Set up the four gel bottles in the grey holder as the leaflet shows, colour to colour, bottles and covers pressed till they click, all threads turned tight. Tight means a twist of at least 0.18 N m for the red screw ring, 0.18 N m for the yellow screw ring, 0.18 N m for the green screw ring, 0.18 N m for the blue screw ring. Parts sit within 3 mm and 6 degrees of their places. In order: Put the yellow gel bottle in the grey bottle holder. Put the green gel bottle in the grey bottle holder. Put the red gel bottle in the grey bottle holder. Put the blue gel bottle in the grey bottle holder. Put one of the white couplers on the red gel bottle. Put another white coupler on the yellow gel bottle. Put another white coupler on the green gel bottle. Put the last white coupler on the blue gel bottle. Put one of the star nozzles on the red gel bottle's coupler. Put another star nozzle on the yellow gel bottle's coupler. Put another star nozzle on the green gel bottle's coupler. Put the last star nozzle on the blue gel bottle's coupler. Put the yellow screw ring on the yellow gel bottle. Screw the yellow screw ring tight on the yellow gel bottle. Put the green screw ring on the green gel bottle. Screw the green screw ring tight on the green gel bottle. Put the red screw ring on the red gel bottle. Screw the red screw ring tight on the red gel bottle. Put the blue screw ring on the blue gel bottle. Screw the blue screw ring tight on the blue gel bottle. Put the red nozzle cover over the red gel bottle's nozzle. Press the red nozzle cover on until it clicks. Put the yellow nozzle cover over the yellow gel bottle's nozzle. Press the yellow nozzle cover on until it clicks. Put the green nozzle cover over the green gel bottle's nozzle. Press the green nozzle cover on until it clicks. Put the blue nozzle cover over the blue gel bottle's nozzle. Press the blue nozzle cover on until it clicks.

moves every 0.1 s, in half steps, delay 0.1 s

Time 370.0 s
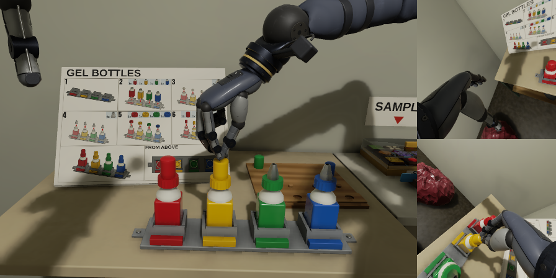C519 R508550382500600500402500481000t516543623i524551625m506549624r490543556l478541551e606484412 L456511327500600500574500433096t515512623i521394624m504394625r487393622l472396602e459499239

R502488499e502494499
Re502496499
R500498500
hold
hold
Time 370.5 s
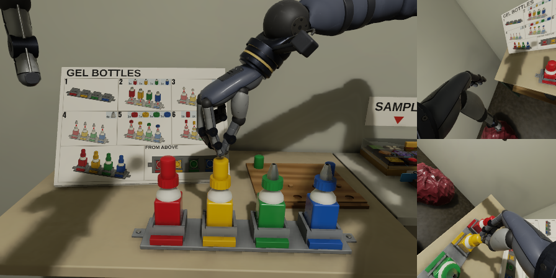C519 R508548382500600501402500481000t516544623i524551625m506549624r490543556l478541551e606483412 L456511327500600500574500433096t515512623i521394624m504394625r487393622l472396602e459499240

hold
R510494522t501511496i498496498
R520488546t500503498i499502499m500502499r500499502l500500501
R531494570t500488500i501513500m500515501r500499504l501497503
R536506586t500478501i501518501m500521501r500497507l501498505e551526510
